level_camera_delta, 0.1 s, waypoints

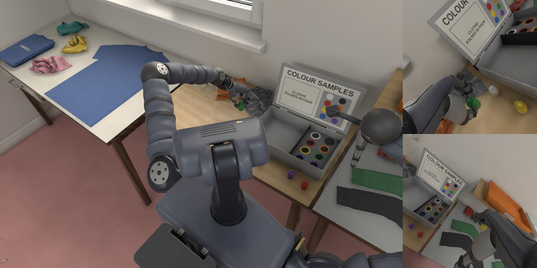R 372 654 482, 0 100 0, 64 0 77, 96, tips 15 -12 123, 21 106 124, 4 106 125, -13 107 122, -28 104 102. L 82 900 963, 0 100 0, -90 0 -43, 19, tips 15 -29 124, 24 -63 125, 6 -63 125, -10 -42 56, -22 -42 51. Base. Camera 1006, -8 75 66, 99 11 0

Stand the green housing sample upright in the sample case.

R499500500 L492444481500499500485t501490498i499506499m501504498r500500500l501501500 B500500500
